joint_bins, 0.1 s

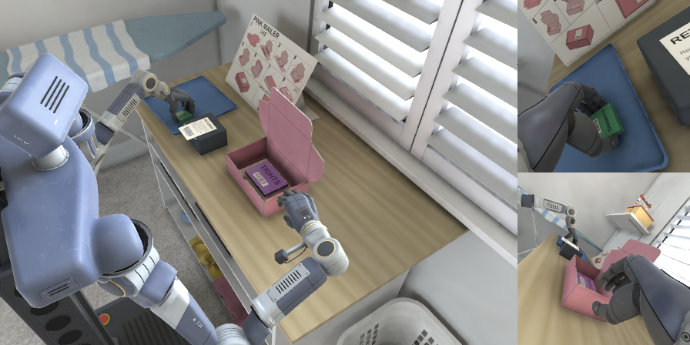R joints 52 49 -51 79 112 -82 -68, 506 -148 888, 12 63 -76, 14 75 64, 25, tips 15 27 124, 21 67 125, 4 67 125, -12 68 122, -27 70 109. L joints 78 47 -50 84 43 -77 -9, 482 516 779, 1 1 -100, -98 -21 -1, 48, tips 16 -15 124, 21 -79 125, 4 -79 125, -13 -79 122, -27 -77 109. Torso joints 444. Base. Camera 86 -719 1773, 35 60 -72, 86 -52 -1

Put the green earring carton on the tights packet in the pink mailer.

128 128 128 128 128 128 128 68 128 128 128 128 128 128 128 128 128 128 128 128 128 128 128 127 131 130 129 130 124 130 89 127 127 128 128 128 128 128 128 128 128 128 128 128 128 128 128 128 128 128
